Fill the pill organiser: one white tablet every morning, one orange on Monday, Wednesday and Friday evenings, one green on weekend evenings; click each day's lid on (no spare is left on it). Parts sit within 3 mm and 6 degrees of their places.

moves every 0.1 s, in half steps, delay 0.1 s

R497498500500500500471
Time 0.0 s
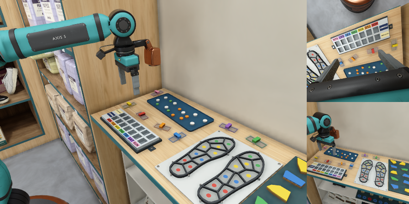C527 R473584443500600500450500587110

R500502507500498500500
R503510517500496500460
R510528534500494500463
R518546554500490500470
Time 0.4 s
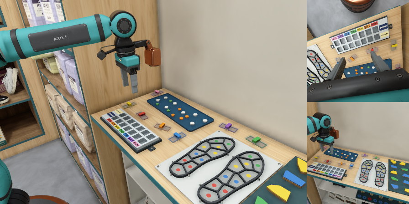C527 R474586446500600500449500586052

R522556566500490500500
R521556568500490500500
R515544555501492498500
R510528538501492498500
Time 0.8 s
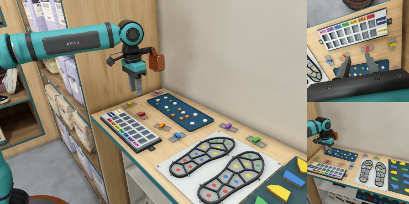C527 R478596458500600500443500582040

R504514522
hold
hold
hold
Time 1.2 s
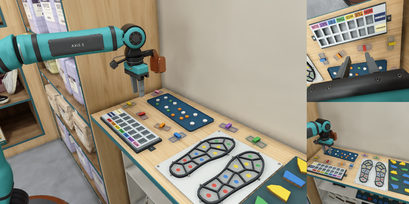C527 R478598461500600500442500581040

R498498499
hold
hold
R498496499
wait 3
R502504511500512500496
R509512528500526500493
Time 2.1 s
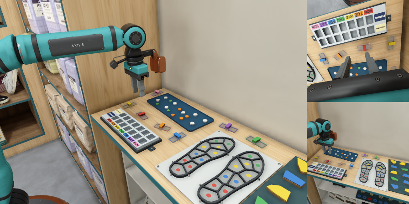C527 R479598460500600500442500581040

R524528560500542500500
R534540587500552500496
R542550605500554500500
R544556611500554500500
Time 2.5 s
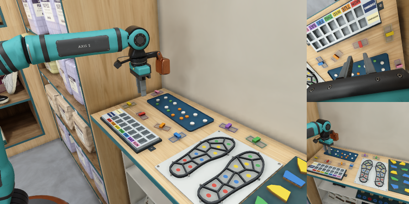C527 R483604472500600500465500594029

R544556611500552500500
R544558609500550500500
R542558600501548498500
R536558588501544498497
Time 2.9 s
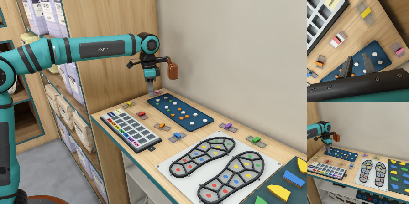C527 R492614492500600499496501600029

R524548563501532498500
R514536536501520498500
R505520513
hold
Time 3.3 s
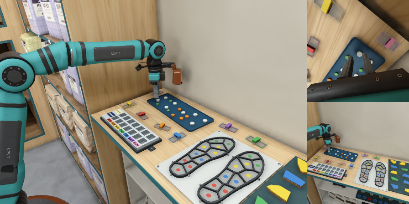C527 R496623502500600499516500599026

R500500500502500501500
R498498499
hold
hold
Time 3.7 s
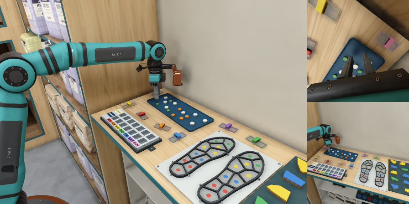C527 R496624503500600500516500599026

hold
R506494499500508500500
R515492496500518500500
R527494492500542500500
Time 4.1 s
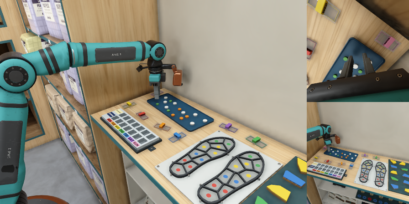C527 R497623502500600500520500598026

R536498491500560500500
R539496510500564500500
R536494532498552499500
R527498541498532499500
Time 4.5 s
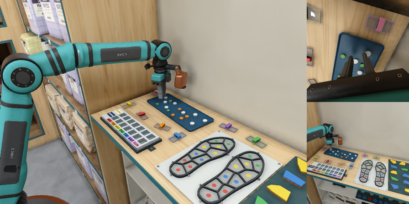C527 R504623504500600500553500585026

R516504533498516499500
hold
hold
hold
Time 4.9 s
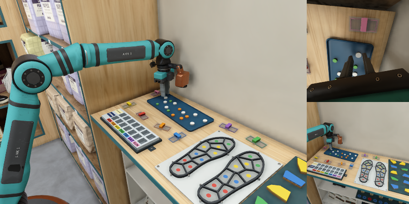C527 R506624508500600499559500581026

R498498499
hold
R500502500
R500510500
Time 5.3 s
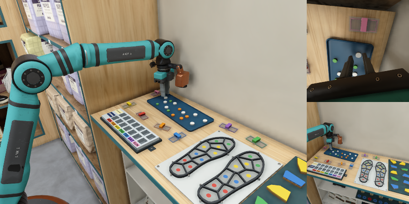C527 R506624508500600499559500581026

R499516502
R499518502
R500512500
R498508499
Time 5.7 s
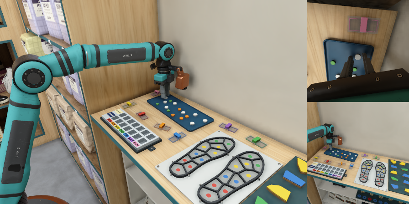C527 R507627509500600499559500581026

hold
hold
hold
R498498499502500501474
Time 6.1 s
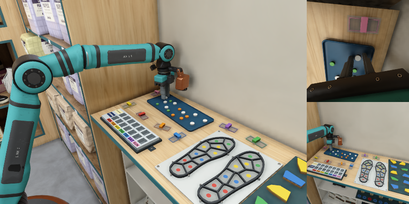C527 R507628509500600499559500581026

hold
hold
hold
R496490495
R492476487
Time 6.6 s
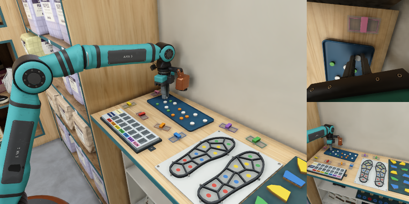C527 R507628509500600500559500581016

R475468466
R452470440
R428480418
R412488409
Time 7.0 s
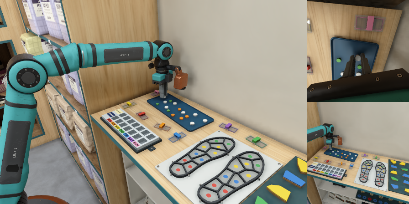C527 R501624502500600500559500581016

R404494411
R399498417
R397498421
R393496423
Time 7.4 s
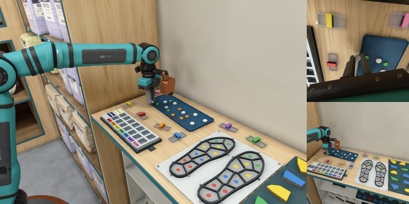C527 R484623486500600501559500581016

R393492426
R397490428
R409492434
R425500443
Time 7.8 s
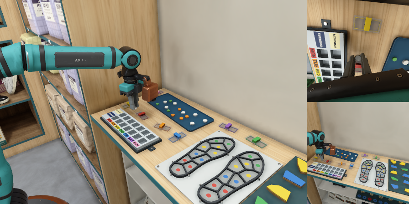C527 R466622473500600500559500581016

R449508457
R473516476
R490516490
hold
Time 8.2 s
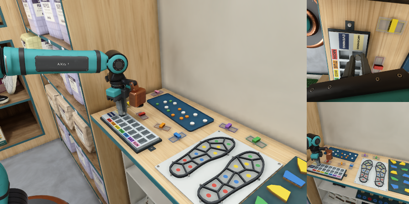C527 R457624466500600500559500581016

hold
hold
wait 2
R498498499501500498511
hold
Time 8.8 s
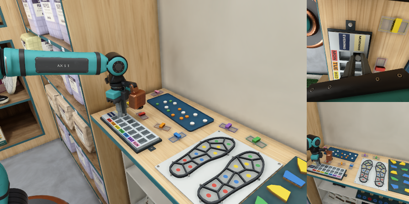C527 R457625466500600500559500581016

hold
hold
R503492502
R511480508
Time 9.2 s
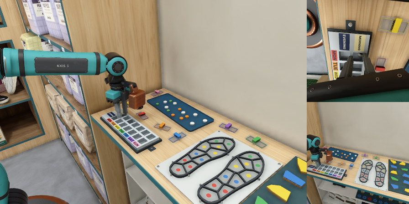C527 R457625466500600501559499581027

R531474522500498500500
R560474540500496500500
R586480555500494500500
R599486564500494500500
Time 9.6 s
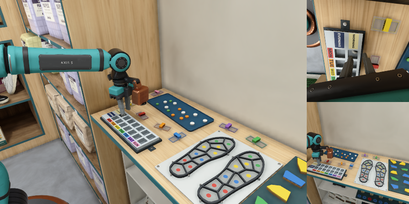C527 R465621471500600501558499582027

R601490565500494500500
R601494565500494500500
R602498567500494500500
R602502567500494500500
